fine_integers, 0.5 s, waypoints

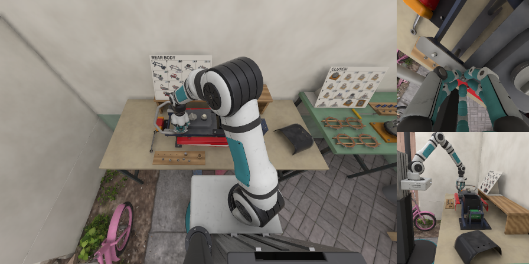R 491 299 203, -3 5 -100, -24 -97 -4, 22, tips 0 -19 147, 18 -6 147, 11 15 147, -11 15 147, -18 -6 146. Base. Head 0 57. Camera 12 189 906, 54 0 -84, 0 -100 0
49105,29916,20318,-30707,3780,629,2169,0,-1872,14652,1756,-593,14660,1130,1527,14653,-1124,1508,14702,-1781,-599,14646,0,0,0,13,9957

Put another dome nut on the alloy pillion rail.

45915,33193,26801,-31016,-1,367,2152,0,-1853,14655,1788,-638,14690,1131,1492,14659,-1106,1504,14704,-1772,-555,14675,6,2,2,8,9959
